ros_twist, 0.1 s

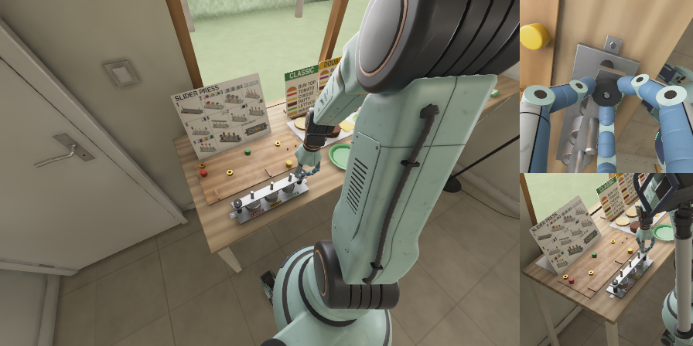R 304 -184 94, 0 0 -100, -97 25 1, 25, tips 0 -21 147, 18 11 146, -17 11 146. Base. Head -30 55. Camera 34 174 670, 50 -29 -82, -50 -87 0

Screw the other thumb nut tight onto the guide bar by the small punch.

twist: {linear: {x: -0.003, y: 0.002, z: 0.005}, angular: {x: 0.00, y: 0.00, z: 0.00}}
gripper: {position: 0.012}
thumb: {thumb_x: 0.000, thumb_y: -0.041, thumb_z: 0.011}
index: {index_x: 0.045, index_y: 0.035, index_z: 0.020}
middle: {middle_x: -0.040, middle_y: 0.025, middle_z: 0.015}
cmd_vel: {linear: {x: 0.000, y: 0.000}, angular: {z: 0.00}}
head: {pan: 0.00, tilt: 0.00}
